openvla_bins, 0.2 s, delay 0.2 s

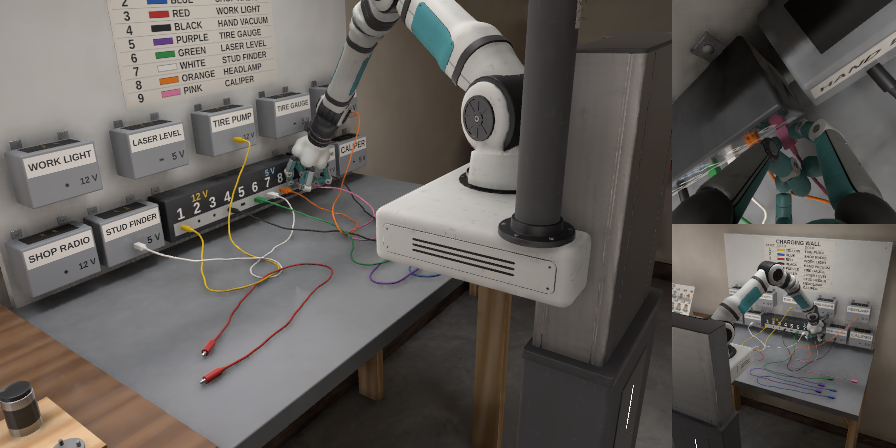R -106 -115 1549, -40 66 64, 66 69 -30, 39, tips 0 28 100, 14 3 145, 16 22 109, -16 22 108, -14 3 145. Base. Camera 526, -5 -93 -36

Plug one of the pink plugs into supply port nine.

128 128 128 128 128 128 63 128 128 128 128 128 128 128 128 128 128 128 128 128 128 128 128 128 128
